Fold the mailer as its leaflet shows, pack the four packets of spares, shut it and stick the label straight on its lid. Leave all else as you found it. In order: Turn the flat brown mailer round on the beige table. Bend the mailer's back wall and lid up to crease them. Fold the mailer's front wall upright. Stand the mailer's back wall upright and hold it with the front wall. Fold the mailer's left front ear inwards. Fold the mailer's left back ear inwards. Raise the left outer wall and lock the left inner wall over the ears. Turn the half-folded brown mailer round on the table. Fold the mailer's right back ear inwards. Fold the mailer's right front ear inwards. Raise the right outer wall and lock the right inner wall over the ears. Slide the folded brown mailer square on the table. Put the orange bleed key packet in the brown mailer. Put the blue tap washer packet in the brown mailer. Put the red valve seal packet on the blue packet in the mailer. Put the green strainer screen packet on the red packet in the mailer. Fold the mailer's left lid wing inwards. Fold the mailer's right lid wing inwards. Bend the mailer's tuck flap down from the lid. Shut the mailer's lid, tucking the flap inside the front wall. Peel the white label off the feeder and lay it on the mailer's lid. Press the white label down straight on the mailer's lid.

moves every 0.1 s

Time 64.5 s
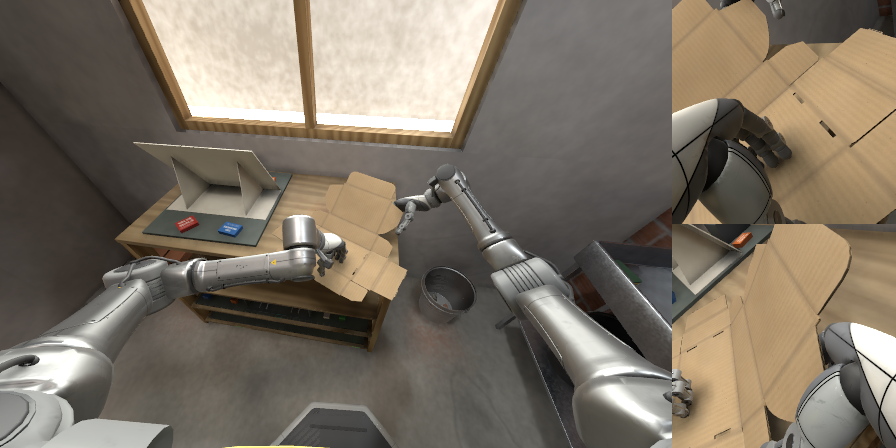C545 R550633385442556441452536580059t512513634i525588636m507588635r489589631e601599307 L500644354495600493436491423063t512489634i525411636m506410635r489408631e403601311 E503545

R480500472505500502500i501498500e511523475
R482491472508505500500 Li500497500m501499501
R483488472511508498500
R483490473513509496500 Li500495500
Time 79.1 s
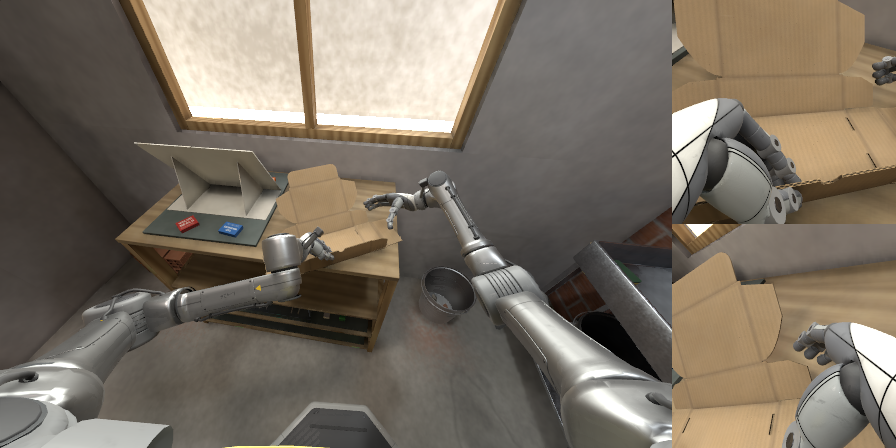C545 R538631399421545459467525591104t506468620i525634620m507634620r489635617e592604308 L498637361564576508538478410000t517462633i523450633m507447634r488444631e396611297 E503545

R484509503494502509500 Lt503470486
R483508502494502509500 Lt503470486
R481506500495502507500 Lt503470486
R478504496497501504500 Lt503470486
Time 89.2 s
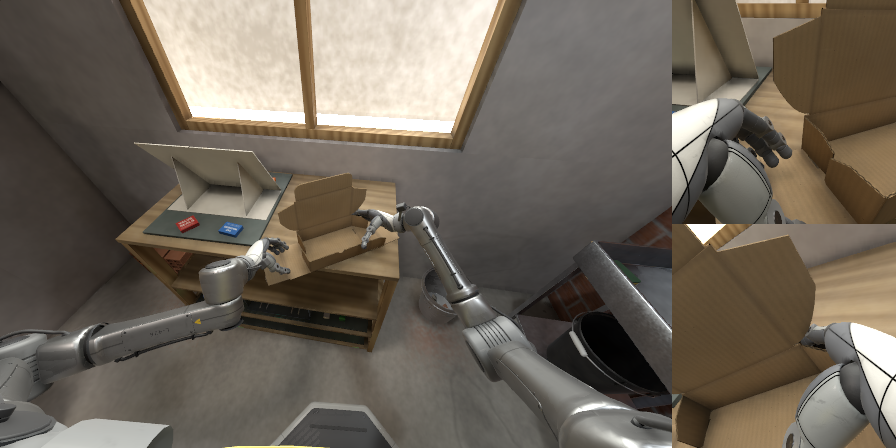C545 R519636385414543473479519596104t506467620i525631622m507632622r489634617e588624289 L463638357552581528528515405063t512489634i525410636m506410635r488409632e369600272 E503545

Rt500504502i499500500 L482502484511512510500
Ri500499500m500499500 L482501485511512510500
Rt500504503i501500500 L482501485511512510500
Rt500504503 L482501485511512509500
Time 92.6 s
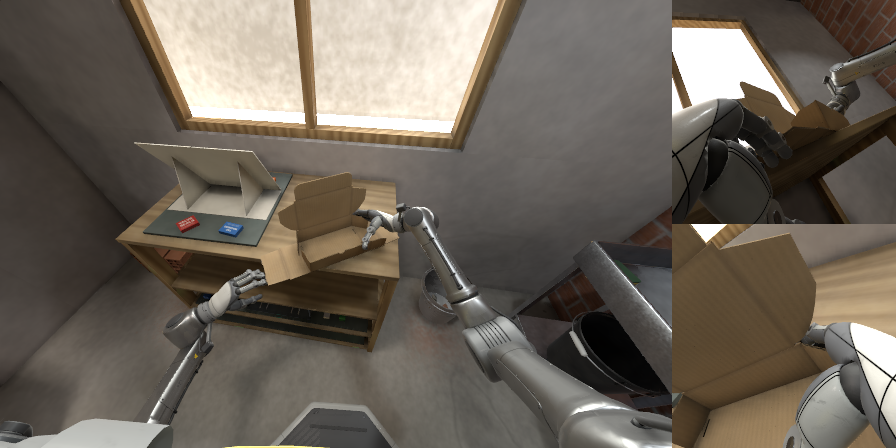C545 R518636385414544473479518596104t506463617i525632621m507633621r488635616e588624289 L444661344574546550463589473063t512489634i525410636m506410635r488409632e407637235 E503545

L512495506492508498500
L509491505490509499500
L509482506492506502500i500497499m501497501
Ri500498502m500498501r501500500 L509474506496502506500i499496499e487494502
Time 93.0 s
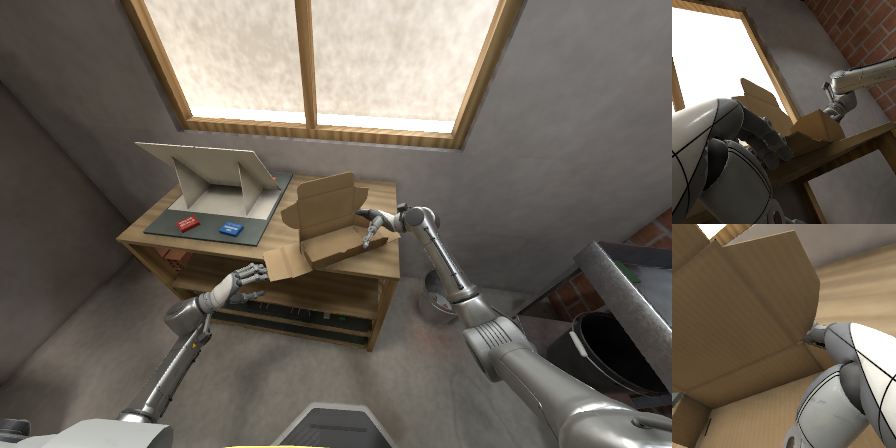C545 R520636386414544474480518596104t506463617i524634620m506634621r488636615e589624289 L446657345579548539463587467060t512489634i525412636m506413634r488409632e403635240 E503545

L510468506500500508500m500495501
Rt500507504 L511465508502498509500i500496500m500495502
Rt500511507i500493504m500496502r501498501 L511465509503497510500i501500500
Rt500511507 L512466510504496510500
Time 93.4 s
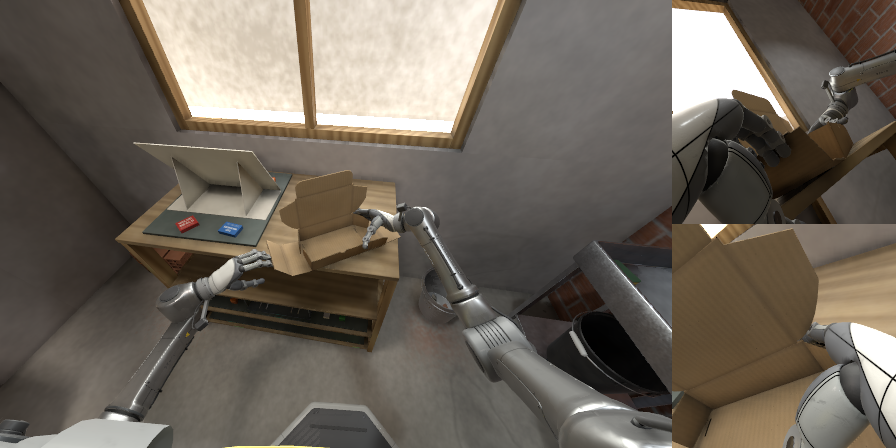C545 R519636386414543474480518596104t506463617i525636619m507634621r488637615e588624289 L449644349572555542455583468065t512489634i525408635m507409636r488409632e397633238 E503545

Rt500511507i500493504 L516468513505495510500
Rt500510507 L520471515505495509500m499498500
Rt500509506 L522472516506495509500
Rt500509506 L520473515506495509500i499499501
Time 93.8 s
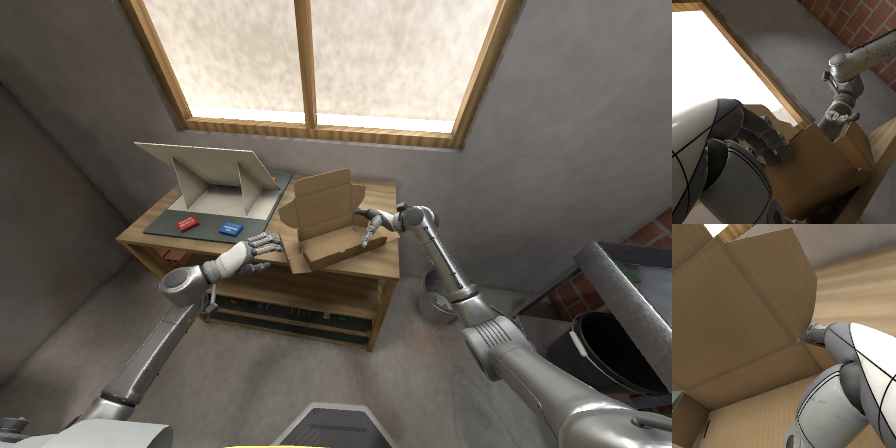C545 R519636386414544473479518596104t506465618i526635620m507633622r489636615e588624289 L456633355561561551445578470063t512489634i525412635m506407636r488409632e393630243 E503545

Rt500509506 L513483509i499497501m500501499
Rt500509506 L505493503m500502499e502501505
Rt500508505
Rt500507505i500497502 Lt500499500
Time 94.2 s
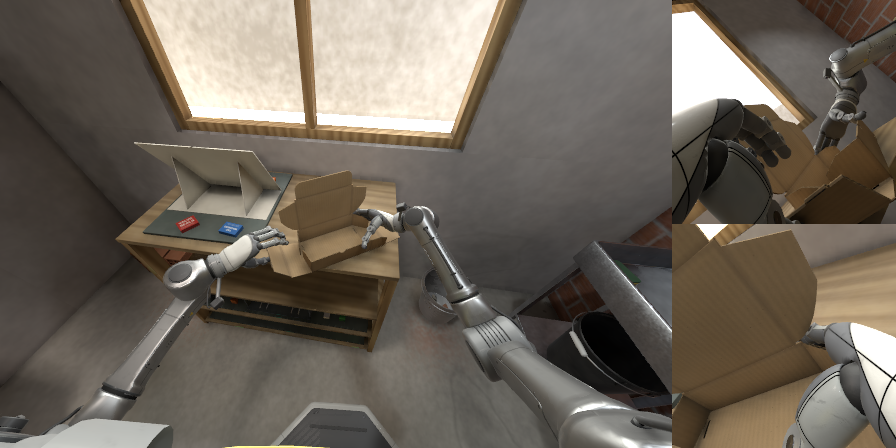C545 R519636385414544473479518596104t506466619i525633621m507633622r489636615e588624289 L459628358556562554443577471065t512490634i524409636m506409635r488409632e392629245 E503545

Rt500506504m500499501
Rt500505503i500498501m500499500 Li501501500
L500500499t500498500
hold
Rt500505503
hold
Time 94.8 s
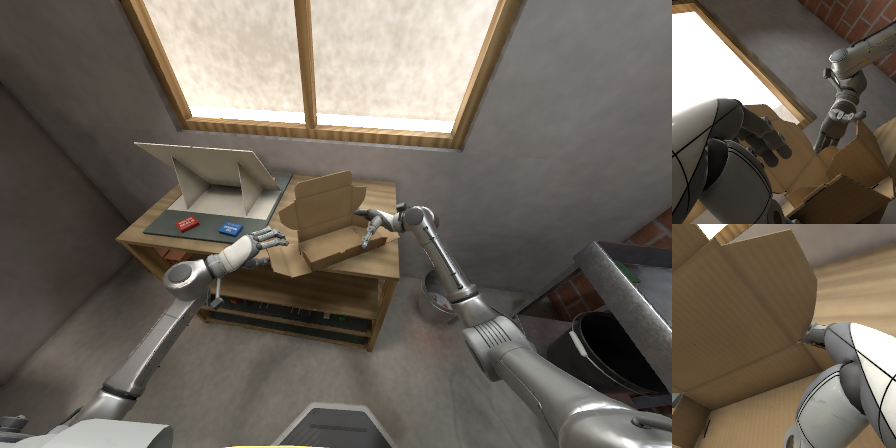C545 R519636385414544473479519596104t506465618i525633620m507633622r489636615e588624289 L459629358556562554443577471064t512489634i525410636m506409635r488409632e392629245 E503545

Rt500504503
Ri499498501
Ri499499501m499499500r500501500 L492502494499500499500
R499505499t500504503i499500500m499501499r500501499 L476507485498502496500
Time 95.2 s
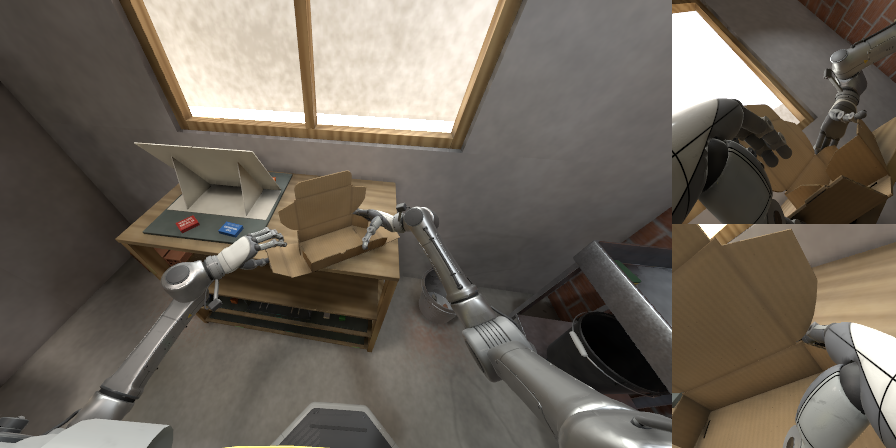C545 R518636385414543473479519596104t506463617i525634620m507633621r489636615e588624289 L456629356557562553443577471063t512488634i525410636m506409635r488409632e392629244 E503545

R498505500t500503501i500502498m500503497 L465512478496503492500
R498505501t500503501i500502498m500503497r500501499 L465516477495504490500t500501500
R499505501i500502498 L473523480495505489500
Rt500502501i500499500m500499500r500500501 L484532484494506488500
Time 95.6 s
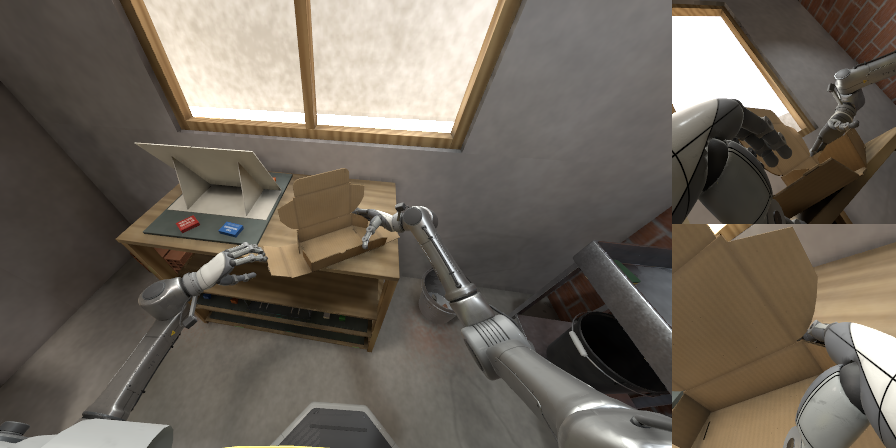C545 R518636386414544473479519596104t506461615i525637617m507636618r489637614e588624290 L444637347569556546453583469063t512489634i525410636m506409635r488409632e392630236 E503545

Rt499505504i500496503m500498502r500496504 L496537490494505489500
R500504500t499506504r500493506 L507535497495504491500
Rt499506504i500496502r500498501 L511525500496502494500
Rt499506504m500499500r500497501 L507511500
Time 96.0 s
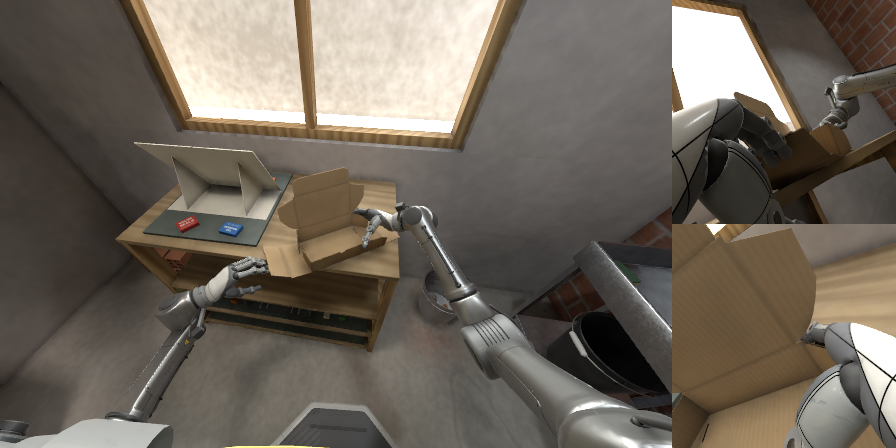C545 R518636386414544473480519596104t506461614i525633620m507634620r489634618e587623290 L446649345577550539462586465063t512489634i525410636m506409635r488409632e399633237 E503545

Rt499506504i500498501 L503502500
Rt499506504r500499500
Rt499506504
Rt499506504 L502499500
R499504499t499506504 L505498502e504502503
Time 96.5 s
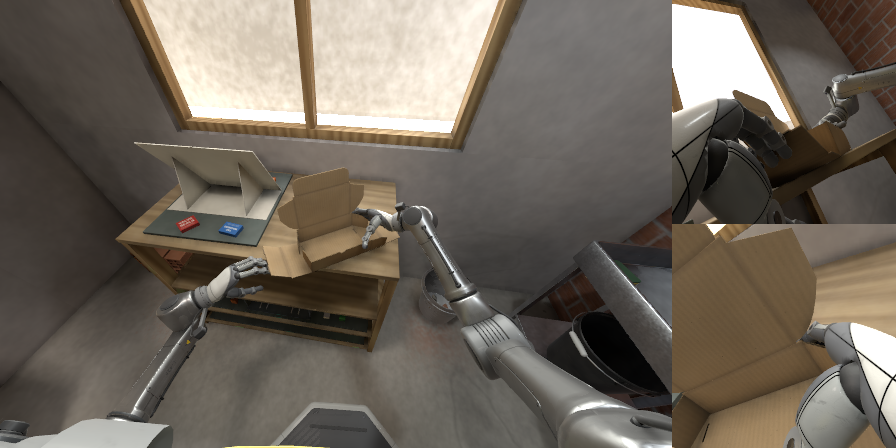C545 R518636386414543473480519596104t506461615i525634619m507634620r489634617e587623290 L447649346577550539462585465063t512489634i525410636m506409635r488409632e399633237 E503545

R499504500t499506504r499500500 L509496504500500501500e504502504
Rt499506504 L511493505500500502500e502501505
Rt499506504 L511488506501500503500
Rt499505504 L512482507502499504500m501500500
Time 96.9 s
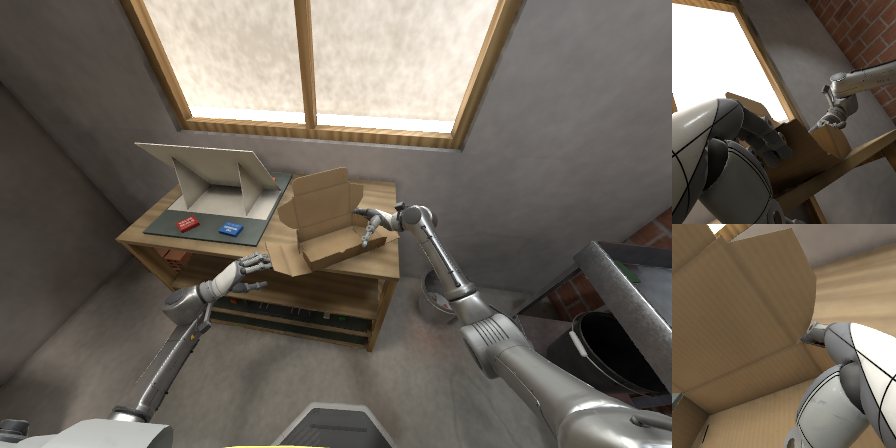C545 R518636387414543473480519596104t506461615i525633620m507634620r488634617e587623290 L451647348576552539459585466063t512489634i525410636m506409635r488409632e400634239 E503545

Rt500505504i500499501r501500500 L514478509503498506500
Rt500504503 L516475511504497507500
Rt500504503m500501500 L519474513505496508500
Rt500504503 L521476514505495509500
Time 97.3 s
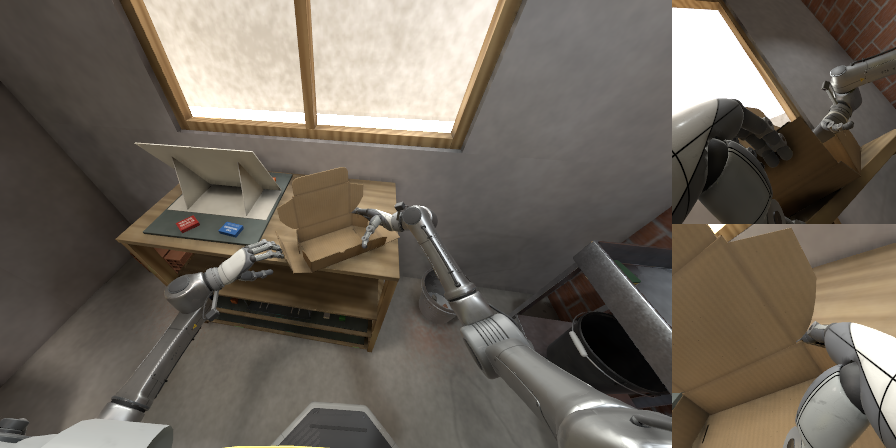C545 R518636387414543473480519596104t506461615i525634619m507634620r489634617e587623291 L458636353568558546452582468062t512489634i525412636m507410635r488409632e397632241 E503545

Rt500504503 L523479516506494511500i499498499
Rt500504503 L523481517507494511500i499497499
Ri500499500 L519485513506495509500
Rt500503502 L510491506i500496500m499500500
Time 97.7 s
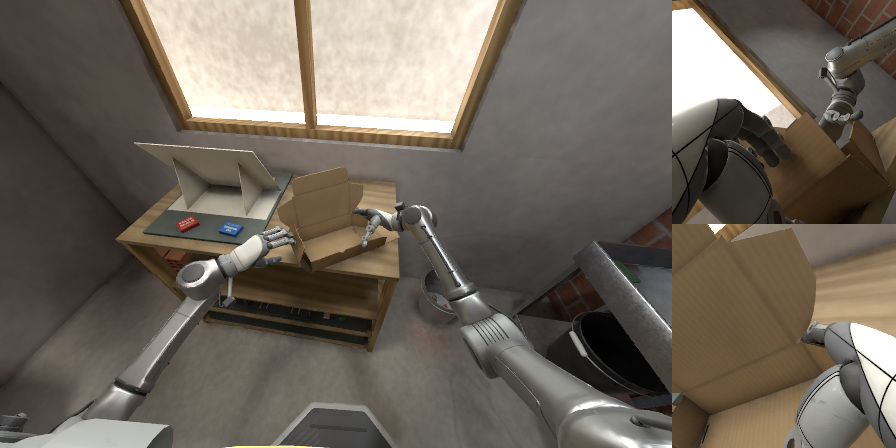C545 R518636387414543473480519596104t506461615i525634619m507634620r489634617e587623290 L465630359556562554443577470063t512489634i524410635m507410635r488409632e394630248 E503545

Rt500503502
Rt500504503i500499501 L500500499
Rt500505504
Rt499505504m500499500
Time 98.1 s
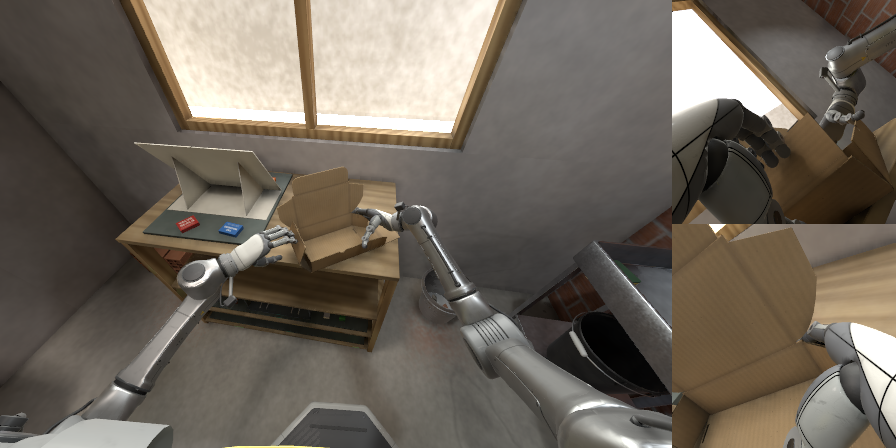C545 R518636387414544473480519596104t506461615i524634619m507634620r489634617e587623290 L465629360555562555443577471064t512489634i524409635m506410635r488409632e393630248 E503545

Rt499506504i500498501 L502499501i501499501
R499505500t499506504 L510497507501499503500e501500512
Rt499506504 L518494514502498506500
R499505500t499506504 L522494518501499507500i500501500
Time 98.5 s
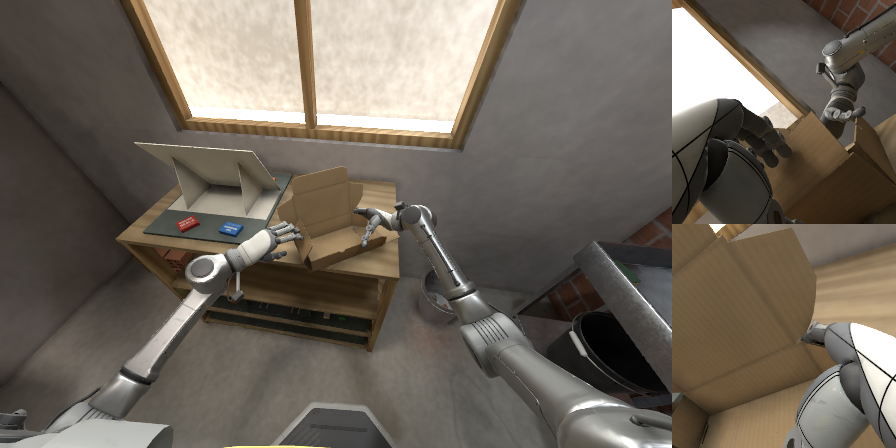C545 R518636387414543473480519596104t506461615i524634619m507634620r489634617e587623291 L470628364551564557440574471064t512489634i525408636m506410635r488409632e393629253 E503545

R499505500t499506504 L521496517500501506500
Rt499506504 L519501514497504503500
Rt499506504 L516505511493506501500
Rt499506504 L514508508490509500500
